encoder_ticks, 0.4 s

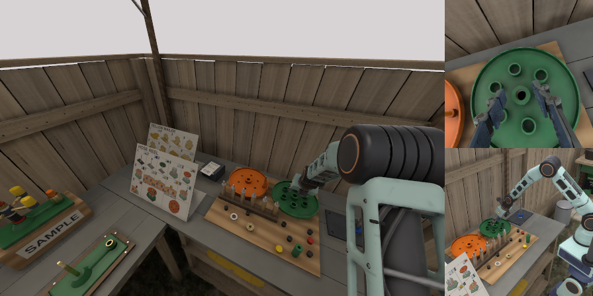R joints -27 42 -8 102 8 7 3, 636 210 93, 49 11 -86, 21 -98 -1, 52. Torso joints 423. Base. Camera -11 192 727, 64 52 -57, 63 -77 0
1738,2523,1951,3208,2136,2122,2083,52,423,0,0,2048

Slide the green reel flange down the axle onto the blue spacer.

1742,2530,1958,3211,2136,2109,2081,52,423,0,0,2048
